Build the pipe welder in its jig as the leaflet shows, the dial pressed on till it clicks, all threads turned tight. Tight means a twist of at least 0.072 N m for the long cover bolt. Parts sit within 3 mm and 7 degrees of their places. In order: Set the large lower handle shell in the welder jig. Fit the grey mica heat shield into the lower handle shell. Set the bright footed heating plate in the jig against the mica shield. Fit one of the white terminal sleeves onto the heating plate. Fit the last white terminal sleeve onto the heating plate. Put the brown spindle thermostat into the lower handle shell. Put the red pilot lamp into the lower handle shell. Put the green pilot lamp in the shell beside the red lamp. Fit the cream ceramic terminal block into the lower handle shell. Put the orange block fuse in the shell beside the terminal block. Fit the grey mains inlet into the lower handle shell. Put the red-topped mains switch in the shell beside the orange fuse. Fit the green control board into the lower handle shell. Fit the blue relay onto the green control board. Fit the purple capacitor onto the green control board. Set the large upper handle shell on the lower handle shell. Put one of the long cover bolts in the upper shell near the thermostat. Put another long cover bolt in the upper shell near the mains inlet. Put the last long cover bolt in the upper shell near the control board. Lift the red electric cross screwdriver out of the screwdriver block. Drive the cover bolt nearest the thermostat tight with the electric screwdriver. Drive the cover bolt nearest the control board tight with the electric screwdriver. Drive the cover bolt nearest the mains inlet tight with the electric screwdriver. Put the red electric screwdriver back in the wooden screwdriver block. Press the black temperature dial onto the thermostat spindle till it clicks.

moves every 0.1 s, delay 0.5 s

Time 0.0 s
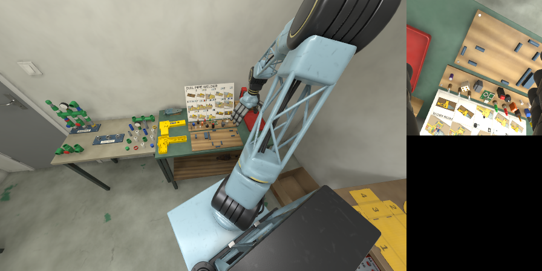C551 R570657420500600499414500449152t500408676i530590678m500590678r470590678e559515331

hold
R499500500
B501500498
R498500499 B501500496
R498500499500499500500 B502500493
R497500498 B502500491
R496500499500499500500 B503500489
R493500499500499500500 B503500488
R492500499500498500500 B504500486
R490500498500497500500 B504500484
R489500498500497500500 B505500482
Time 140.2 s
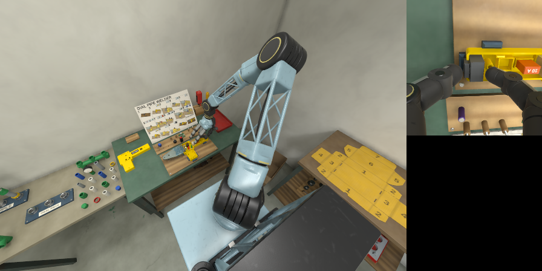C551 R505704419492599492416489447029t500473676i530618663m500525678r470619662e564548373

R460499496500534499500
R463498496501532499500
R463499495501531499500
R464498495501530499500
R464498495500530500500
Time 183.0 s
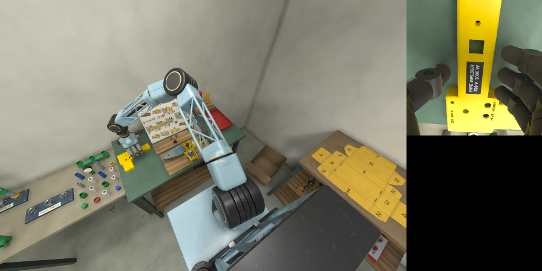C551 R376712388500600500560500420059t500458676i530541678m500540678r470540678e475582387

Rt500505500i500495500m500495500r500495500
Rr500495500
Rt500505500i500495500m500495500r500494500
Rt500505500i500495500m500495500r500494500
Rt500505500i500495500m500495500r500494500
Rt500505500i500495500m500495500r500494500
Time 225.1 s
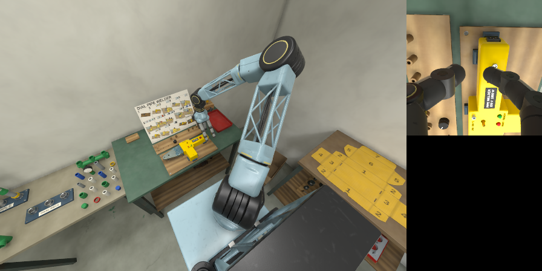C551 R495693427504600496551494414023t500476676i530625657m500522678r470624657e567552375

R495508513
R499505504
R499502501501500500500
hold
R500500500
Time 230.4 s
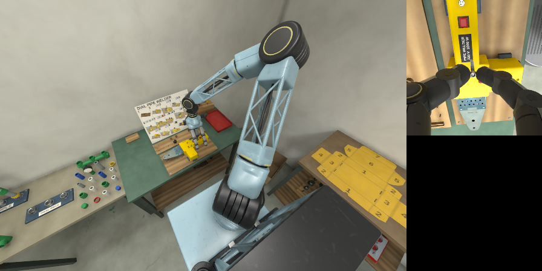C551 R484685400501600494545494411006t500483675i530616663m500512678r470616664e561541367

R499513489
R499514496
R500511499
R500506501
R500504501
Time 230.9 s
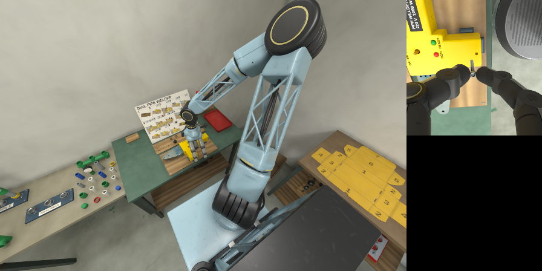C551 R483682376500600495544496411006t500483675i530616663m500512678r470616664e558528354

R500503500
R500503500
R500503500
R500503500
hold
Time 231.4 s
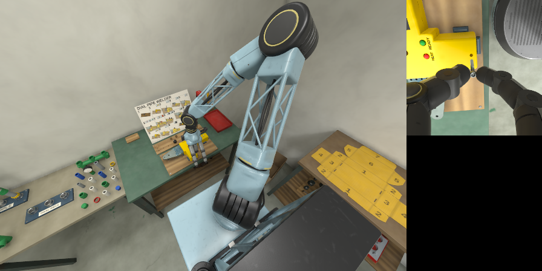C551 R483687374499600494545495411006t500483675i530616663m500512678r470616664e556530357

R500500500
hold
hold
R500503500500499499500
R499506500500499498500
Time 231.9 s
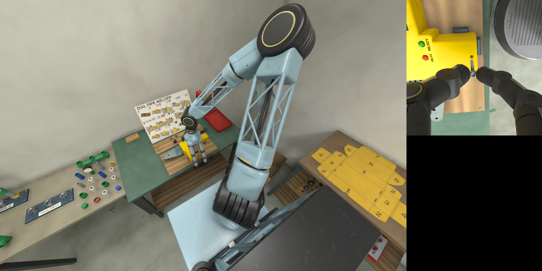C551 R483689374499600494545495411006t500483675i530616663m500512678r470616664e555531359

R499506500500500498500
R499505500e497505507
R500504500500500499500
R500503500
hold
hold
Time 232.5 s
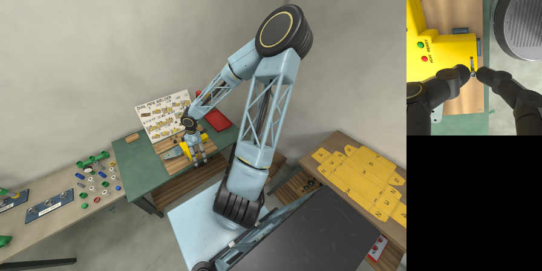C551 R483690374501600494545494411006t500483675i530616663m500512678r470616664e554532360

hold
hold
R500501500
hold
R500502500
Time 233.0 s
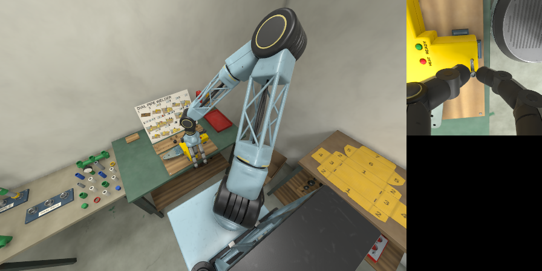C551 R483692374502600494545494411006t500483675i530616663m500512678r470616664e553533362

hold
R500502500
R500502500
hold
hold
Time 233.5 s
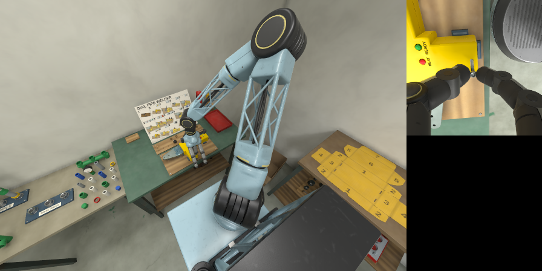C551 R483693374502600494545494411006t500483675i530616663m500512678r470616664e552534362

hold
R500505500
R500511500
R500513500
R500512500
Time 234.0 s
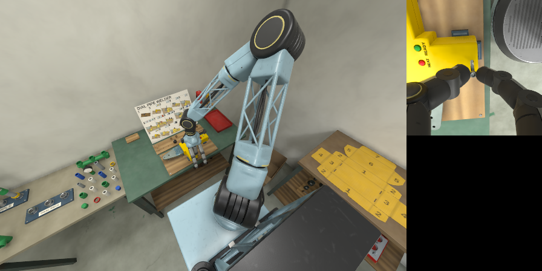C551 R483693374502600494545494411006t500483675i530616663m500512678r470616664e552534363

R500509499
R500507500
hold
Ri500499501m500499500
hold
Rt500499500i500501500m500501500
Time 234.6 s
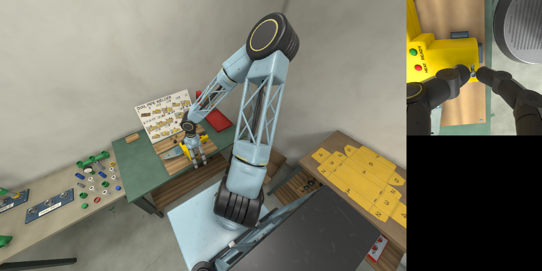C551 R483698374502600494545494411006t500483675i530616663m500512678r470616664e550537367

Ri500500499
Rt500498500
Rt500498500m500501499
Rt500497501i500501499m500501500
Ri500501500
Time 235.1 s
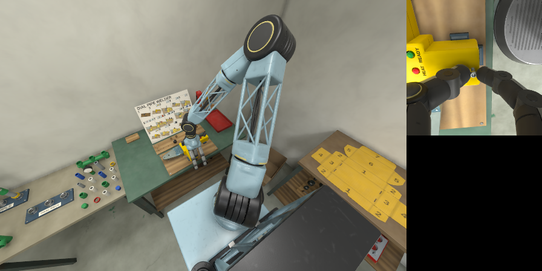C551 R483700374502600494545494411006t500483675i530616664m500513678r470616664e549538368

hold
Rt500497500
hold
R500499500
R500491500500501500500
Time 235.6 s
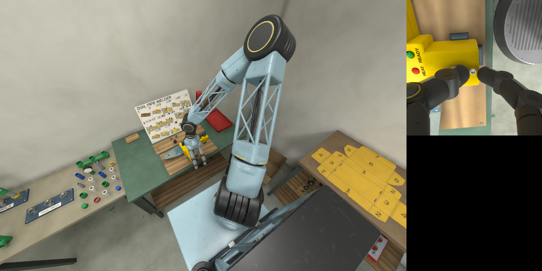C551 R483700374502600494545494411009t500482675i530616663m500514677r470616664e549538368

R500482502500503500500t500498501i500502499m500504500r500502499
R500480506500509500500t500495500i500505496m500508500r500505496
R500485512500517501500t500492500i500506495m500511500r500506495
R500489520500527501500t500489500i500505496m500512500r500506495
R501490525500534501500t500488500i500504497m500512500
R501491528500539500500t500488500m500512500
R501491529501540500500t500489500m500511500r500501499
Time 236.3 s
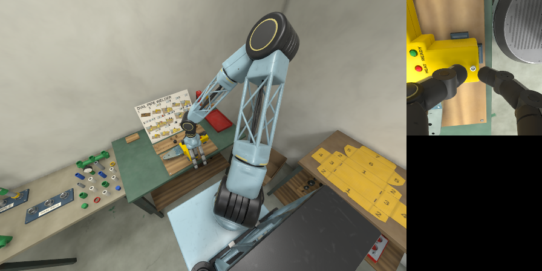C551 R483696375502600494543494410013t500479675i530617663m500515678r470616663e550535365

R501490529501540500500t500494500m500507500e492493493
R501490529501540500500e492494494
R502490531501540500500i500501499
R501491530501540500500
R501490529500540500500
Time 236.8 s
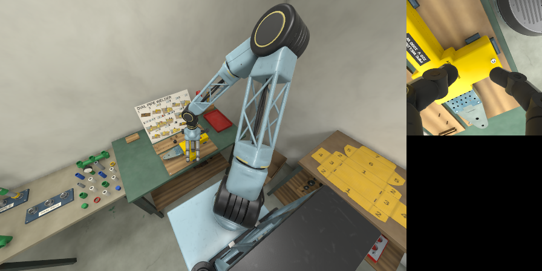C551 R483690385499600494495494400044t500465676i530624657m500532678r470624657e550531360

R502490530500540500500
R502490531501540499500
R502491530501540499500
R501490529500540499500
R503490530500540500500
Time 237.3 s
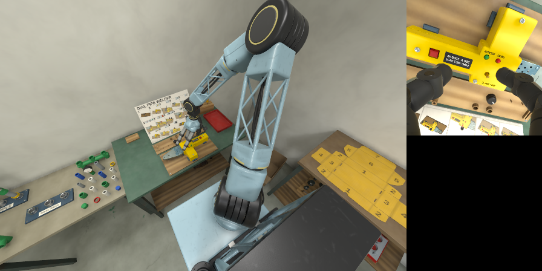C551 R483685400496600497430495429056t500459676i530624658m500539678r470624657e545527356

R503490530500540499500
R503491530500540499500
R502491530500540499500e486503504
R503491530500540500500e487504505
R504490529500540500500e485504505
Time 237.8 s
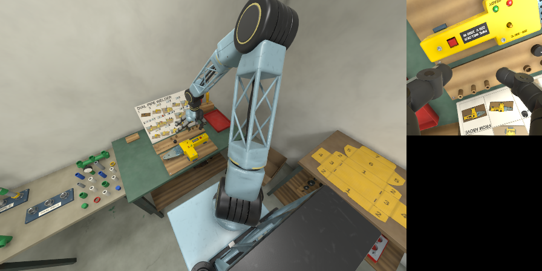C551 R484680416496600500400496494056t500459676i530623658m500539678r470624657e537525356

R503490529500540500500
R503491529499540500500
R503491529499540500500
R503491528499540500500
R503490528500540500500
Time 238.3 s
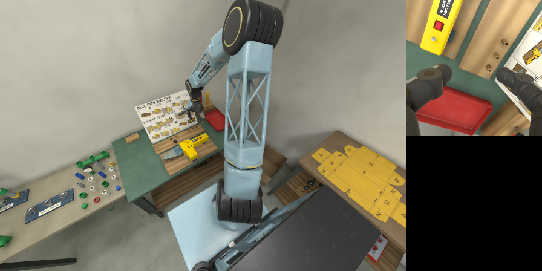C551 R486675432498600501421498562056t500459676i530623658m500539678r470624657e529526357

R503490528500540500500
R503491529500540500500
R503491528499540500500
R503490528499540500500e490512511
R503491528500540501500
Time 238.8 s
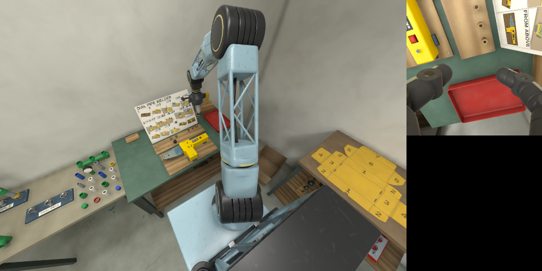C551 R488670447499600500483500598056t500459676i530623658m500539678r470624657e520530361

R503491528500540501500
R502491527500540501500
R502490527500540501500
R503491527500540501500
R502490528500540501500
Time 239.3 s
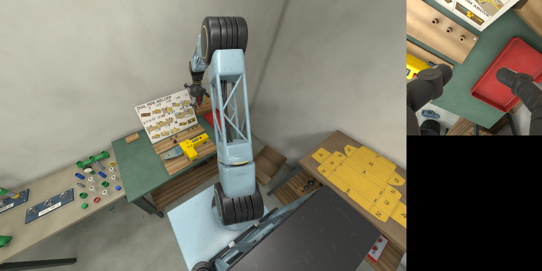C551 R489665461500600499553501585056t500459676i530623658m500539678r470624657e513535367

R501491528500540501500
R501491528500540501500
R502491528501541501500
R501491528501540501500
R501490527501540501500
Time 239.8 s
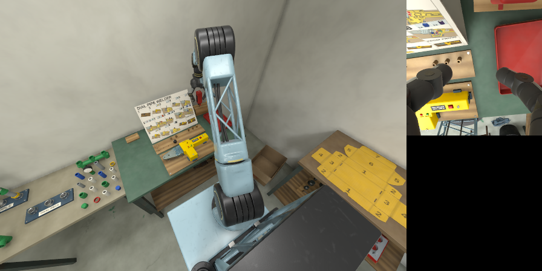C551 R491660476497600499596503528056t500459676i530623658m500539678r470624657e507542372

R501491526500538501500
R501494522501531501500
R501498517501523500500
R501504509501514500500
R500509505500507500500
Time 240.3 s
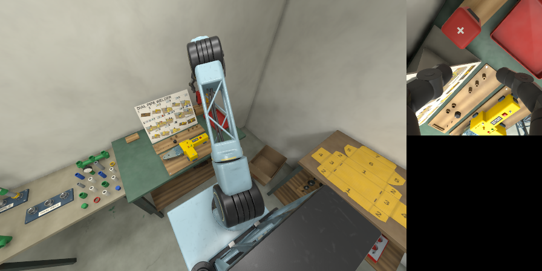C551 R491655490496600502590504457056t500459676i530623658m500539678r470624657e501552379

R500508502
hold
hold
hold
R497506502501507500500t500501500m500499500
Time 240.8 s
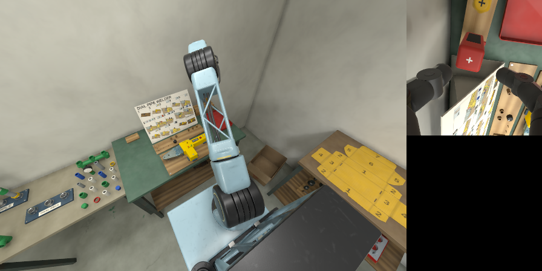C551 R492653500497600504559505419056t500459676i530623658m500539678r470624657e498561384

R495512505501514500500t500502500i500501499m500496500
R496518504500512500500t500512498i500499501m500482496r500495504
R498521502t500502500i500502498m500498500r500501500
R500524500500501500500r500501499
R499526500m500508502
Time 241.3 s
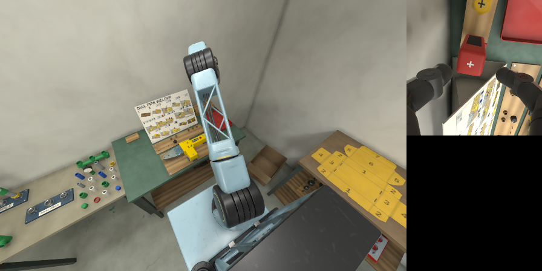C551 R492655501497600504557505418056t500459676i530623658m500539678r470624657e498562385

R499526500
R500520500
R500510499
hold
hold
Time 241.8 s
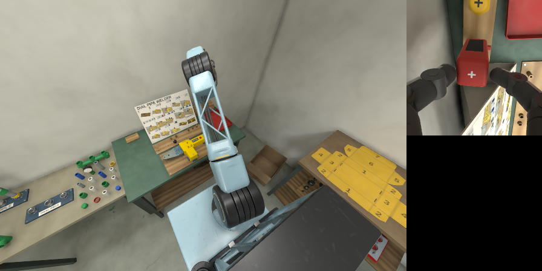C551 R491664502498600505545505411045t500464675i530623659m500533677r470624658e495566387

Rt500501500i500502498m500499500
Rt500504500m500495500
hold
R500500500t500504500m500495500
Rt500504500m500495500
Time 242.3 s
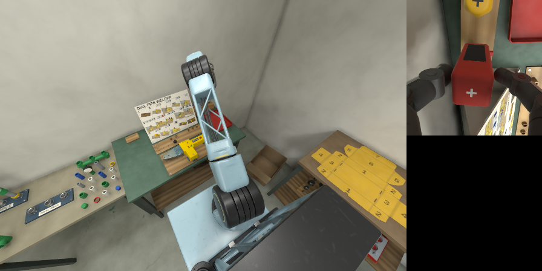C551 R490673502498600505545505411050t500462676i530623659m500536678r470624657e494569389

Rt500504500m500495500
Rt500499500m500499500
Rt500509497i500501499m500484495r500497503
Rt500520494i500497502m500469488r500494505
Rt500528490i500494505m500459481r500493506
Rt500528490i500493506r500492506
Rt500529489i500494504m500459481r500492506
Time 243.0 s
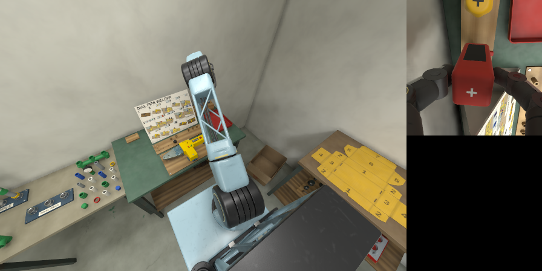C551 R490673502498600505545505411039t500467676i530622660m500530678r470625657e494569389

Ri500495503r500492506
Ri500495503r500492505
Ri500493504r500492505
R500498500i500492505r500492505
R500488500i500493504r500492505
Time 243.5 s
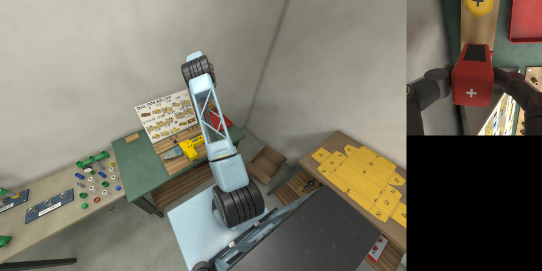C551 R490673502498600505545505411035t500469675i530613666m500528677r470616664e494569389

R500475500i500495503r500492504
R500460500r500493503
R500453498
R499458493i500499500r500496502
R498468486
